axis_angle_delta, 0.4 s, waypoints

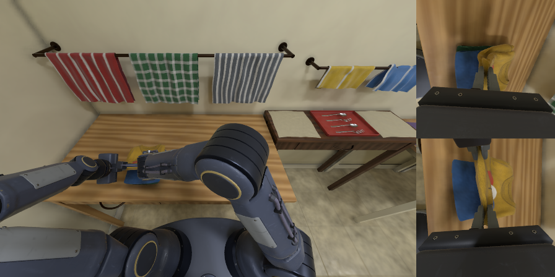R 374 272 946, 47 40 -79, 85 5 53, 7. L 365 389 944, 53 3 -85, 85 5 53, 7. Base. Head 0 49. Camera 49 2 1502, 66 0 -75, 0 -100 0

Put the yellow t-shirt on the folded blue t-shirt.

right position: -1.5 -0.1 -2.5; rotation: -0.05 -1.00 -0.06 1.7; gripper: 0.6
left position: -1.6 -0.2 -2.7; rotation: -0.09 -0.98 -0.19 1.5; gripper: 0.6
base: 0.0 0.0 0.0
head: -0.1 0.0
